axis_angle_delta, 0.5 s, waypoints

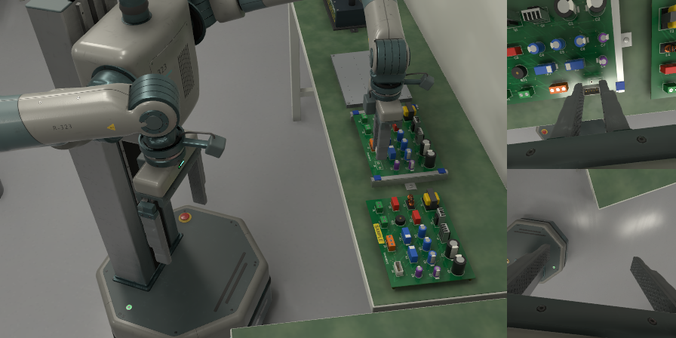R 386 -464 266, 0 0 -100, 0 -100 0, 128. L 620 44 66, -1 1 -100, 45 -89 -1, 25. Base. Camera 805 -1031 1039, -32 65 -69, 93 37 -7

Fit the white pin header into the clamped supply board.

right position: 0.0 0.1 0.0; rotation: -0.59 -0.81 0.06 0.1
left position: 0.5 -0.7 -1.4; rotation: -0.15 -0.97 0.19 0.6; gripper: 0.0
base: -0.1 0.0 0.0
